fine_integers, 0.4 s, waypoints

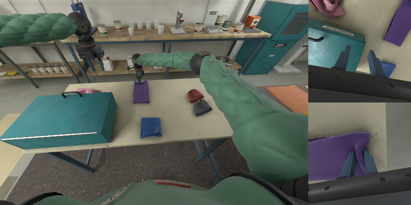R 921 57 17, -14 0 -99, 99 1 -14, 20. L 717 266 294, 0 1 -100, 6 -100 -1, 40. Base. Head -5 48. Camera 137 -4 626, 66 -6 -75, -9 -100 0
92140,5664,1658,-21407,-21524,1515,2039,71698,26622,29366,-31350,-933,26,4029,0,0,0,-857,8378

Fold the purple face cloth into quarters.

91398,5665,1360,-21421,-21543,1513,987,71717,26645,29361,-31352,-934,25,4029,-2,-1,2,-857,8379
